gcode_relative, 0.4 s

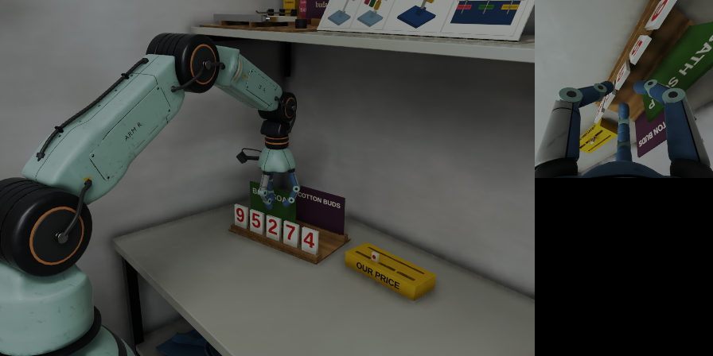R 634 8 973, 0 0 -100, 100 -10 0, 35, tips 0 -25 146, 22 12 147, -22 13 147. Base. Camera -326 -605 1451, 78 52 -34, 55 -83 0

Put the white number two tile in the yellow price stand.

G91 G1 X1.5 Y0.7 Z-41.5 A0.0 B0.0 C0.0 S35.3
